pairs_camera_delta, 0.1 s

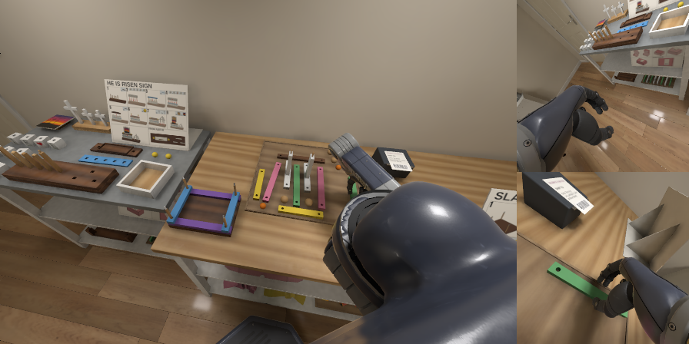R 369 78 719, 0 70 72, 98 16 -15, 30, tips 15 24 124, 24 69 125, 7 69 125, -10 40 66, -21 39 60. L -538 291 274, 0 69 72, 70 52 -50, 32, tips 15 -23 124, 23 -70 125, 7 -70 125, -10 -40 66, -22 -39 59. Base. Head -34 46. Camera 621, 0 -69 -72

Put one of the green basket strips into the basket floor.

R: position x=+0 y=+8 z=+9 rotation rx=+0.4 ry=+0.0 rz=+0.0 grip=-1 middle middle_x=+1 middle_y=+0 middle_z=+0 ring ring_x=+0 ring_y=+0 ring_z=+0 little little_x=+0 little_y=+0 little_z=+0 | L: position x=+0 y=+0 z=+0 rotation rx=+0.0 ry=+0.0 rz=+0.0 grip=+1 thumb thumb_x=+0 thumb_y=+0 thumb_z=+0 index index_x=+0 index_y=+0 index_z=+0 middle middle_x=+0 middle_y=+0 middle_z=+0 ring ring_x=+0 ring_y=+0 ring_z=+0 little little_x=+1 little_y=+0 little_z=-1 | base forward=+0 left=+0 turn_left=+0.0
